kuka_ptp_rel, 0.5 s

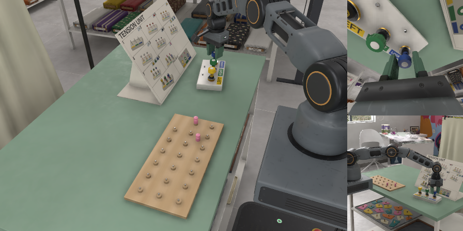R joints 48 72 42 0 66 -112, 484 -467 79, 0 0 -100, 90 -44 0, 35. Torso joints 496. Base. Camera 153 664 701, 33 -70 -63, -92 -40 -4

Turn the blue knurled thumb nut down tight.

PTP_REL {A1 -0.01, A2 0.20, A3 -0.28, A4 0.06, A5 0.22, A6 -47.97}
